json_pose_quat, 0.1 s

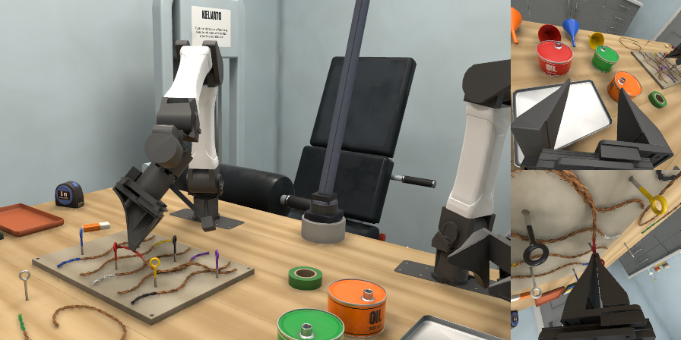R 397 -187 861, 56 -35 -75, 77 55 32, 3. L 296 380 920, 77 -57 -30, -55 -82 15, 75. Camera 1006 501 1208, -80 -55 -22, -57 82 1
{"right": {"position": [0.397, -0.187, 0.861], "rotation": [0.353, 0.473, 0.807, -0.008], "gripper": 0.003}, "left": {"position": [0.296, 0.380, 0.920], "rotation": [0.230, 0.784, -0.190, 0.545], "gripper": 0.075}}

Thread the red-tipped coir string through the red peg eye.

{"right": {"position": [0.401, -0.194, 0.860], "rotation": [0.355, 0.474, 0.806, -0.012], "gripper": 0.000}}
